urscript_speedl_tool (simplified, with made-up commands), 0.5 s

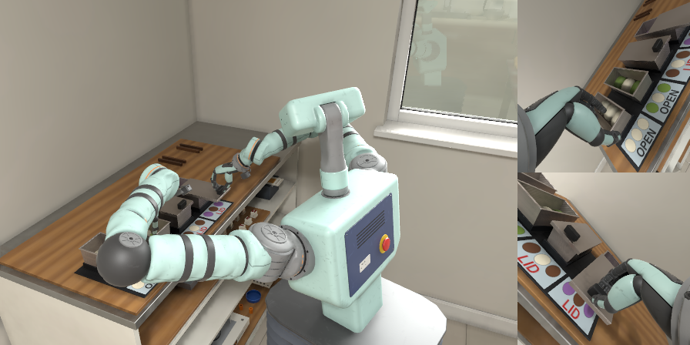R -136 741 1279, -18 98 5, -93 -19 32, 9, tips 13 28 104, 17 49 104, 4 49 104. L -298 665 946, 0 100 0, 76 0 -65, 26, tips 13 -13 105, 12 -65 105, 6 -37 62. Base. Camera 849, 0 47 88, 100 1 0

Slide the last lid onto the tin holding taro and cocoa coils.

right: speedl(in_tool([-0.011, 0.101, 0.025, -0.03, 0.00, 0.00]), a=5)
right: rq_move(255)
right: set_thumb([0.000, 0.000, 0.000])
right: set_index([0.000, 0.000, 0.000])
right: set_middle([-0.001, 0.003, 0.001])
left: speedl(in_tool([-0.001, 0.000, 0.000, 0.00, 0.00, 0.00]), a=5)
left: rq_move(175)
left: set_thumb([0.000, 0.000, 0.000])
left: set_index([0.000, 0.000, 0.000])
left: set_middle([0.000, 0.000, 0.000])
set_base([0.000, 0.000, 0.000])
